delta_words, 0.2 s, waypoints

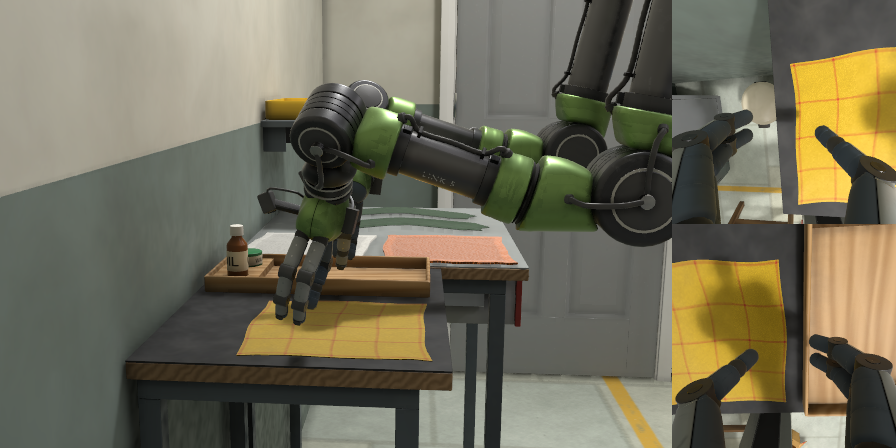R 9 274 1195, -13 99 0, 5 1 100, 56, tips 0 -37 145, 12 35 146, -12 36 147. L -44 279 938, -24 97 -6, 25 12 96, 68, tips 0 43 145, 12 -42 146, -12 -42 146. Base. Camera 1154, 0 19 98, 100 1 0

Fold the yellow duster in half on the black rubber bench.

R right 36 down 4 near 54 cw 1 tipright 4 open 1t500500500i500500500m500500500 L left 18 down 10 away 55 tipaway 2 ccw 4 tipright 5 open 1t500500500i500500500m500500500 B500500500
